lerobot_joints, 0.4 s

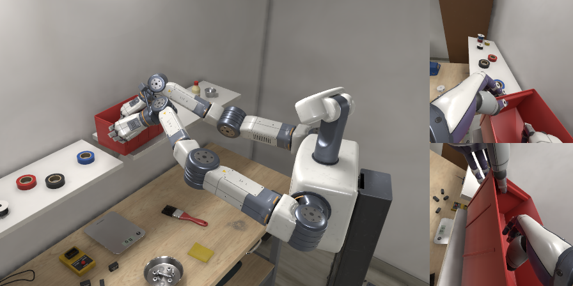R joints 85 10 -24 33 -134 79 143, 793 -191 446, 11 -5 -99, 74 67 5, 19, tips 17 23 106, 17 71 108, 6 43 75, -10 40 66, -22 39 60. L joints 100 -11 -89 40 40 -77 143, 800 -69 513, 73 -34 -59, -39 -92 6, 0, tips 16 -39 124, 21 -51 125, 4 -51 125, -12 -50 122, -28 -49 109. Torso joints 825. Base. Camera 94 1124 1327, 22 -82 -54, -96 -29 5
{"right_j1.pos": 85.4, "right_j2.pos": 10.1, "right_j3.pos": -24.4, "right_j4.pos": 32.9, "right_j5.pos": -133.5, "right_j6.pos": 79.3, "right_j7.pos": 143.3, "right_grip.pos": 20, "right_thumb_x.pos": 16.5, "right_thumb_y.pos": 22.7, "right_thumb_z.pos": 106.3, "right_index_x.pos": 16.7, "right_index_y.pos": 70.9, "right_index_z.pos": 108.0, "right_middle_x.pos": 5.9, "right_middle_y.pos": 43.3, "right_middle_z.pos": 74.6, "right_ring_x.pos": -9.9, "right_ring_y.pos": 40.1, "right_ring_z.pos": 66.0, "right_little_x.pos": -21.6, "right_little_y.pos": 39.0, "right_little_z.pos": 59.7, "left_j1.pos": 99.7, "left_j2.pos": -11.2, "left_j3.pos": -89.0, "left_j4.pos": 39.6, "left_j5.pos": 40.1, "left_j6.pos": -76.7, "left_j7.pos": 142.8, "left_grip.pos": 0, "left_thumb_x.pos": 15.7, "left_thumb_y.pos": -39.0, "left_thumb_z.pos": 124.0, "left_index_x.pos": 21.2, "left_index_y.pos": -50.8, "left_index_z.pos": 125.1, "left_middle_x.pos": 4.2, "left_middle_y.pos": -50.9, "left_middle_z.pos": 124.7, "left_ring_x.pos": -12.0, "left_ring_y.pos": -50.0, "left_ring_z.pos": 121.9, "left_little_x.pos": -27.5, "left_little_y.pos": -48.6, "left_little_z.pos": 109.3, "t1.pos": 825.0, "forward.pos": 0.0, "left.pos": 0.0, "turn_left.pos": 0.0}

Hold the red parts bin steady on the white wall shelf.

{"right_j1.pos": 81.2, "right_j2.pos": 10.8, "right_j3.pos": -24.9, "right_j4.pos": 35.1, "right_j5.pos": -133.1, "right_j6.pos": 77.5, "right_j7.pos": 143.2, "right_grip.pos": 21, "right_thumb_x.pos": 16.6, "right_thumb_y.pos": 22.6, "right_thumb_z.pos": 106.3, "right_index_x.pos": 17.3, "right_index_y.pos": 70.9, "right_index_z.pos": 107.2, "right_middle_x.pos": 6.0, "right_middle_y.pos": 43.3, "right_middle_z.pos": 74.7, "right_ring_x.pos": -9.9, "right_ring_y.pos": 40.1, "right_ring_z.pos": 66.1, "right_little_x.pos": -21.4, "right_little_y.pos": 39.0, "right_little_z.pos": 59.8, "left_j1.pos": 99.7, "left_j2.pos": -11.1, "left_j3.pos": -88.9, "left_j4.pos": 39.7, "left_j5.pos": 40.2, "left_j6.pos": -76.7, "left_j7.pos": 142.9, "left_grip.pos": 0, "left_thumb_x.pos": 21.3, "left_thumb_y.pos": -79.2, "left_thumb_z.pos": 99.8, "left_index_x.pos": 18.7, "left_index_y.pos": -28.1, "left_index_z.pos": 112.9, "left_middle_x.pos": 5.2, "left_middle_y.pos": -39.3, "left_middle_z.pos": 118.7, "left_ring_x.pos": -11.0, "left_ring_y.pos": -42.8, "left_ring_z.pos": 118.6, "left_little_x.pos": -26.8, "left_little_y.pos": -47.5, "left_little_z.pos": 108.8, "t1.pos": 825.1, "forward.pos": 0.0, "left.pos": 0.0, "turn_left.pos": 0.0}
